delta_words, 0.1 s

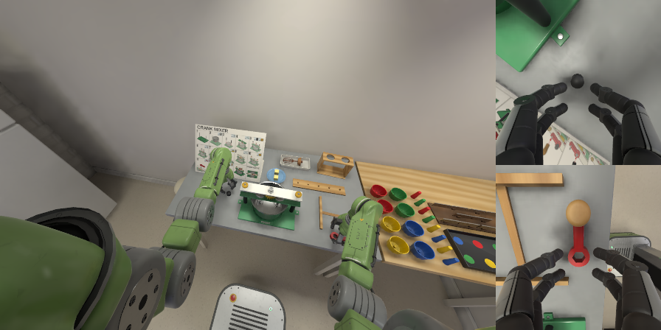R 418 794 264, 0 100 0, -23 0 -97, 44, tips 18 -30 146, 18 30 146, -18 30 146, -18 -30 147. L -121 784 517, 0 100 0, -85 0 -53, 34, tips 19 25 146, 18 -25 147, -18 -25 147, -18 25 147. Base. Camera 836, 0 75 66, 100 0 0

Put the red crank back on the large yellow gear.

R right 1 down 15 cw 1 open 1t500500500i500500500m500500500r500500500 L right 0 open 1t500499499i500500500m500500500r500500500 B500500500
